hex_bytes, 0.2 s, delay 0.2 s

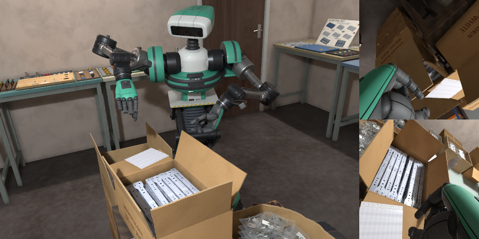R -190 416 1008, 1 100 -1, 28 -2 -96, 7, tips 15 31 125, 15 62 125, 6 44 74, -10 40 66, -22 39 59. L 30 499 1073, -95 1 -32, -1 -100 0, 7, tips 15 -31 124, 15 -62 125, 6 -44 75, -10 -40 66, -21 -39 59. Base. Camera 1483, -2 40 92, 100 5 0

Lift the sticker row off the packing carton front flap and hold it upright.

800800800800800800EDD800800800800800800800800800800800800800800800800800800800800800ECE800800800800800800800800800800800800800800800800800800
